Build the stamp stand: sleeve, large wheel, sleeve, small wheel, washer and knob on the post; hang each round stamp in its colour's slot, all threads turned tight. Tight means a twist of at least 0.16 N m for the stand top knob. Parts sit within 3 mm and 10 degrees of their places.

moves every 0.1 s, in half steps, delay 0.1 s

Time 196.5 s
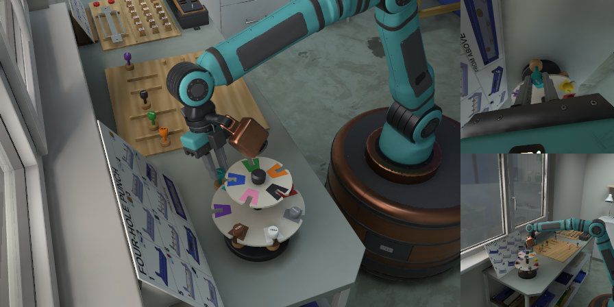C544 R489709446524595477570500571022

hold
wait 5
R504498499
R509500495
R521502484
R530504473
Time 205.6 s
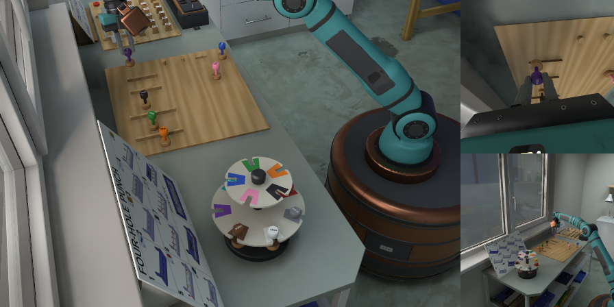C544 R415713582512596475590500544022

R556464341500482500500
R558470340499480499500
R558474337499480499500
R558476337499478499500
R558478337500478500500
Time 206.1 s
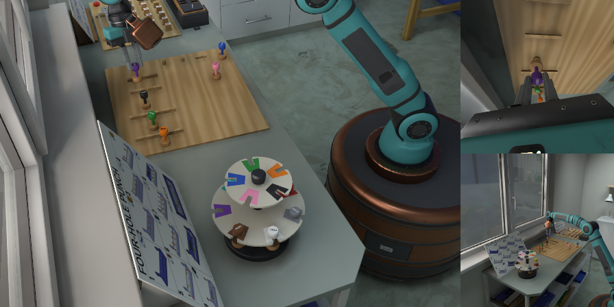C544 R427706549515596477583500555022

R559480339499478501500
R561482337499478501500
R561486337499478501500
R561488337499478499500
R559490339499478499500
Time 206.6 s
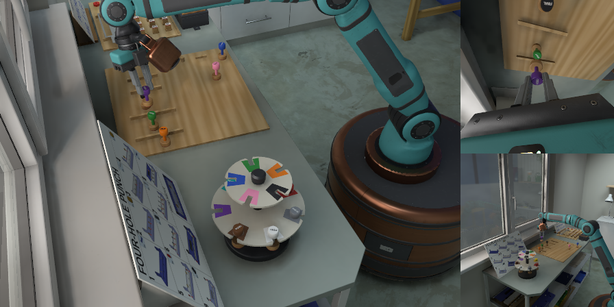C544 R439703515518596480573500568022

R559492339499478499500
R561492337500478500500
R562494339500480500500
R562496339500480500500
R563498340497478500500
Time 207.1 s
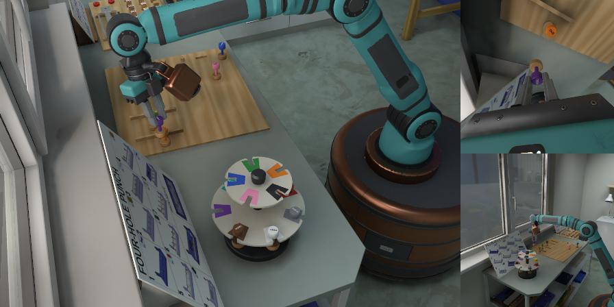C544 R452701482522596484562499579022

R563502340497478500500
R565504342497480500500
R566508343500482500500
R569512346500486500500
R570518356500488500500
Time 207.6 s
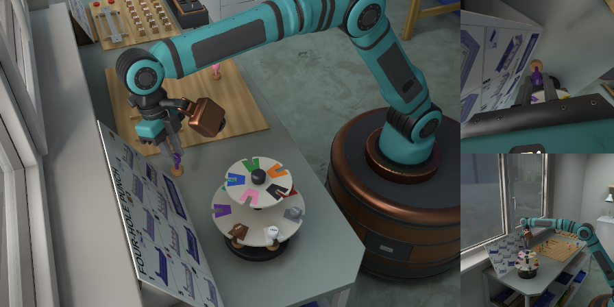C544 R465702448524596487549500587022

R568524372499490499500
R556528401
R545526433497496500500
R529518463
R518510484
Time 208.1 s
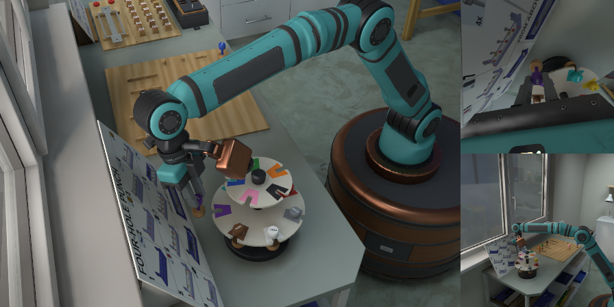C544 R478708423525596489543499590022

hold
R504498499
hold
R501496501
hold
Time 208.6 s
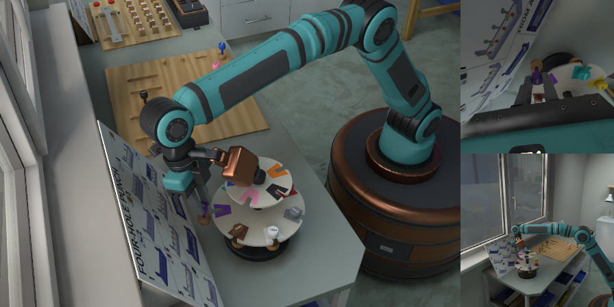C544 R481709421525596488543500590022

hold
hold
hold
R500498506
hold
R500496506
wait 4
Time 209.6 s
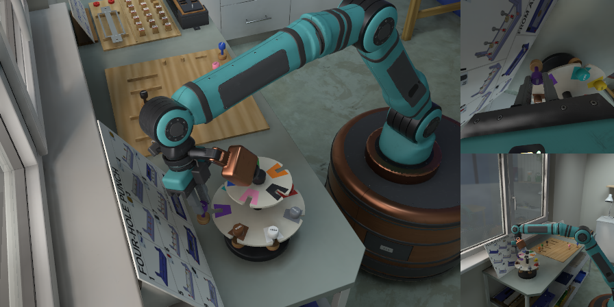C544 R480709421525596488543500590022

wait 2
R506498503
R512500505
R528502504
R544504506
R549504507
R546502507
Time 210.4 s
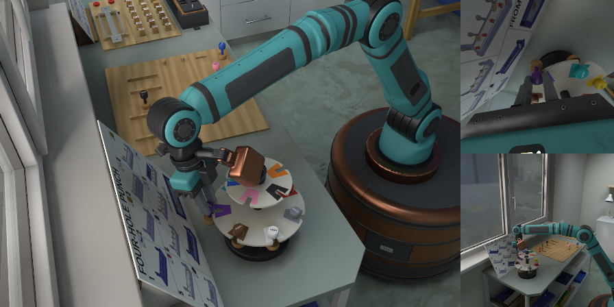C544 R485711422525596488543500590022

R532502506
R517504504
hold
hold
hold
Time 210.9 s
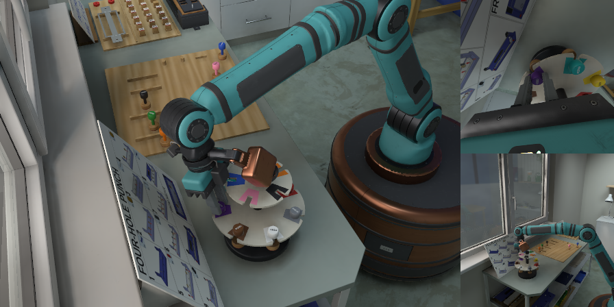C544 R490712422525596488543500590022

hold
R501496501500500500515
hold
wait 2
R500494503
R498488504
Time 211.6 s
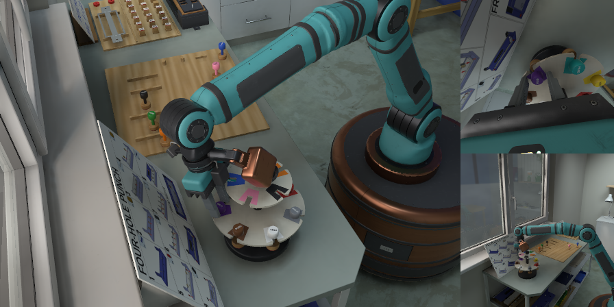C544 R490712422525596488543500590037

R494478508
R488464511
R477458529
R462460553501500501500
R447468588501500504500
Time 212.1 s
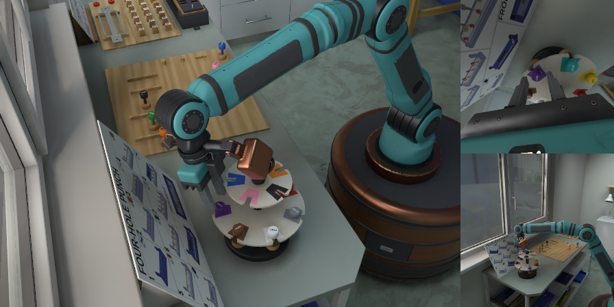C544 R487706425525596488543500590037

R436476620503500506500
R430484644504500507500
R428490656505500509500
R428496659505500509500
R429498661507500510500
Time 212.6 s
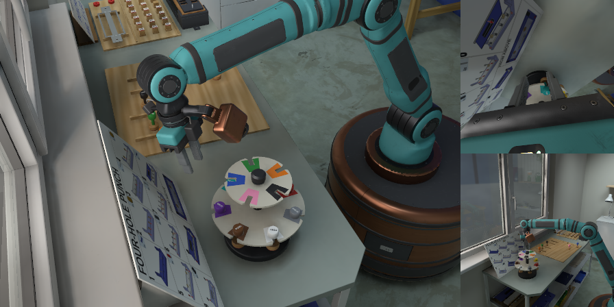C544 R473703450521597490543500590037

R429500661505500512500
R432502661506500513500
R432504661506500513500
R432504661508500512500
R432506661507500510500
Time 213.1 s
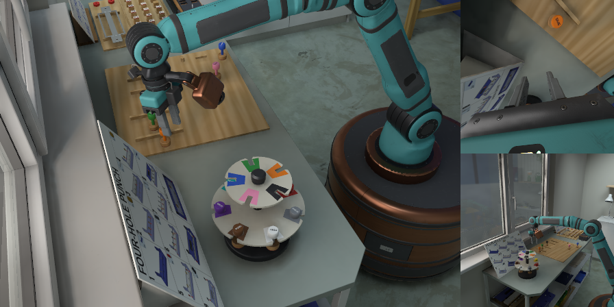C544 R458703483513599493543501590037

R432508661507500510500
R432512661508500512500
R432514661508500512500
R434516659507500510500
R434520659507500510500
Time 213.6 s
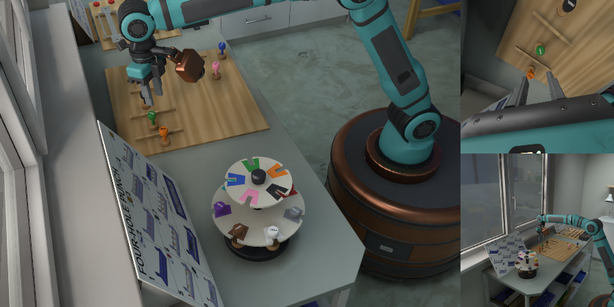C544 R443706516506600497543500590037

R438526650505502509500
R446532632504502507500
R460536598
R476540560503500503500
R489536526
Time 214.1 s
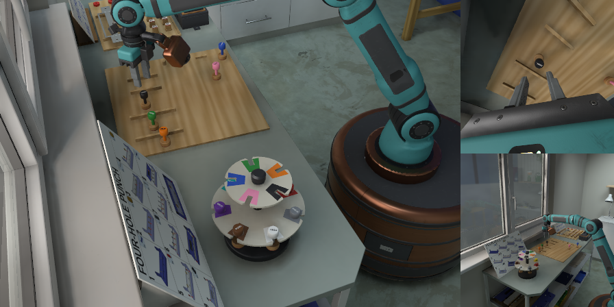C544 R431713544501600499543500590037

R498524510
hold
R503504500
hold
hold
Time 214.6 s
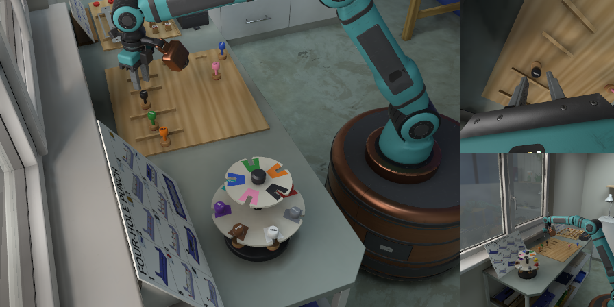C544 R430717546500600500543500590037

R501496499
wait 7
R504498496
hold
hold
R503496497
hold
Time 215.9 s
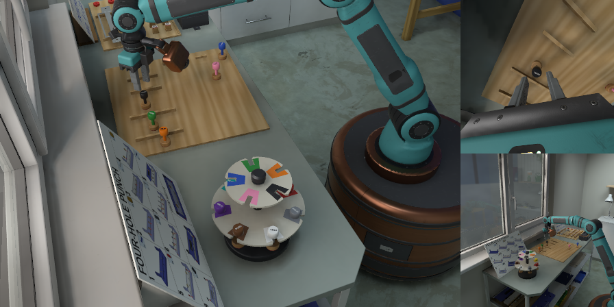C544 R430717545500600500543500590037

hold
R501500499
R503508497
R503522497
R503536497
R503538497
R503534497
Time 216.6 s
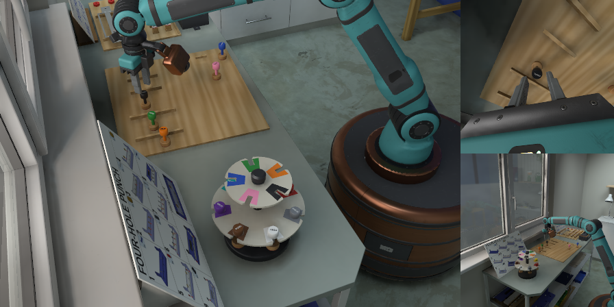C544 R430721545501600500543500590037

R504522499
R503514500500500500463
hold
R501500499
hold
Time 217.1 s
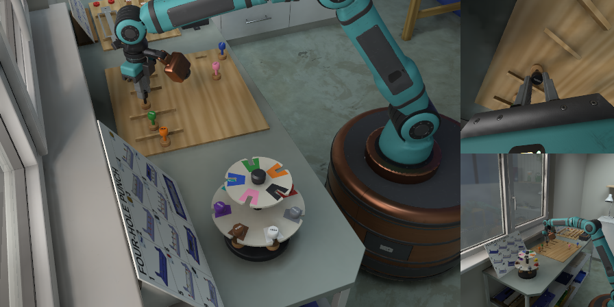C544 R430726545501600500543500590022

R501498499
R501494499
R503484497
R510460491
R521434478
R545412454
R567402431
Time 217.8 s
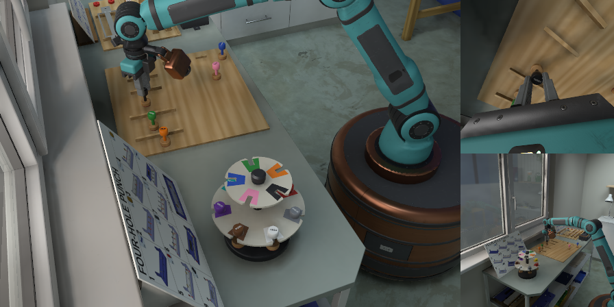C544 R431721544501600500543500590022

R587402408
R599406397
R603416391
R608424387
R608430384
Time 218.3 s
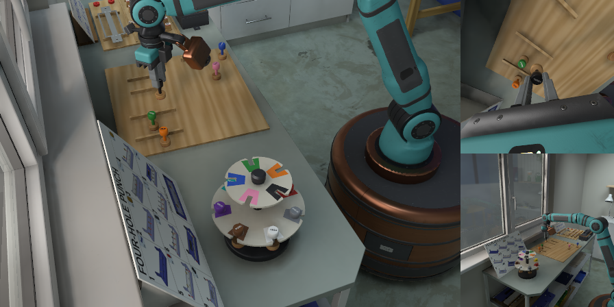C544 R448702526500600500543500590022

R611436381
R611440381
R612444380
R611448378
R613452377
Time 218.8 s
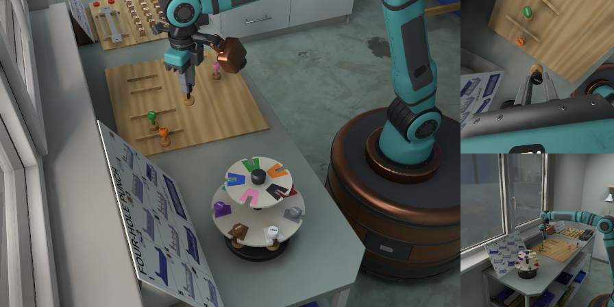C544 R471689502500600501543499590022

R613456377
R611460375
R613462374
R611466373
R610470371
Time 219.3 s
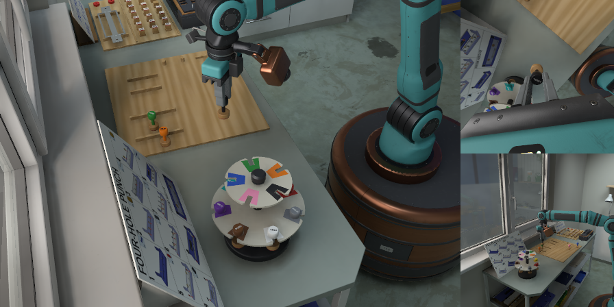C544 R495680476500600501543499590022

R609474370
R606480367
R603486364
R601492361
R595500358
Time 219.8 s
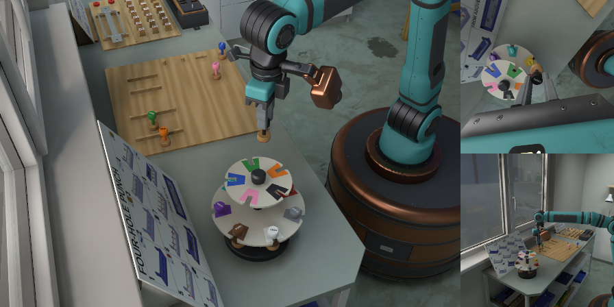C544 R517675449500600501543499590022

R584512354
R567526356
R533542373
R501554397
R475554431
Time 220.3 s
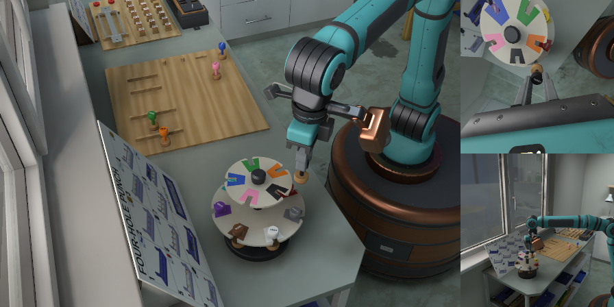C544 R534679420500600501543499590022

R464546460
R471530483499500501500
R482514495
R492504500
hold
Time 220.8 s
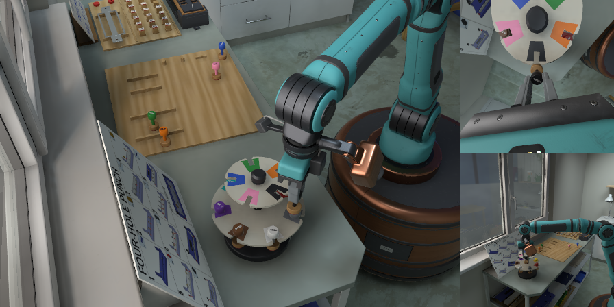C544 R529688410500600500543500590022

hold
hold
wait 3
R500498506
hold
hold
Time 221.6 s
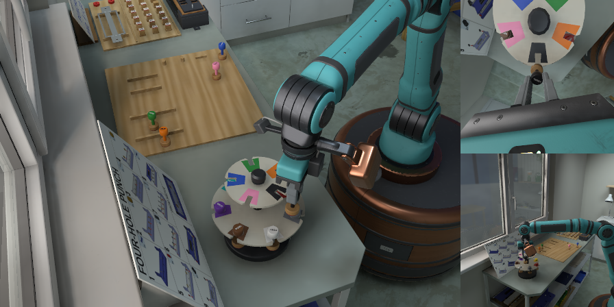C544 R528688410500600500543500590022

R501496504
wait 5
R497498506
R492498510
R481500520
R471502531
